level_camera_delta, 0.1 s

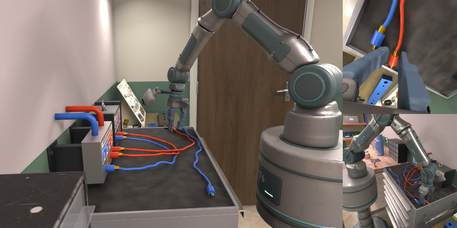R 0 360 1173, -12 99 -7, -89 -14 -44, 28. Camera 1336, 0 24 97, 100 0 0

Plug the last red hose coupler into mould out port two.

R501504501500500500500
